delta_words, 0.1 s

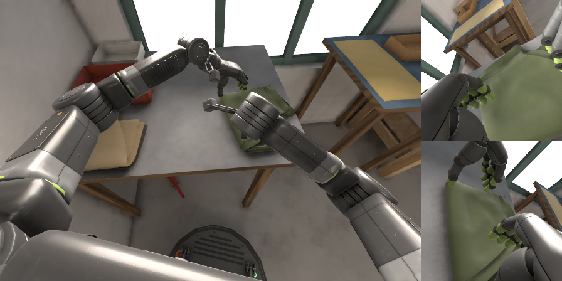R 110 445 347, 4 100 9, 35 -10 93, 74, tips 15 2 125, 21 91 126, 4 92 125, -13 92 121, -27 92 108. L 71 447 504, 11 99 4, -93 11 -36, 69, tips 15 -5 125, 21 -89 125, 4 -89 125, -13 -89 122, -28 -91 109. Base. Head 12 52. Camera 545, -1 83 55, 100 2 0

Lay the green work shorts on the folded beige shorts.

R left 9 down 2 near 1 cw 4 open 1t500501500i500501500m500500500r500500500l500501500 L left 6 down 1 near 1 tipaway 0 open 1t500500500i500500500m500499500r500499500l500500500 B500500500
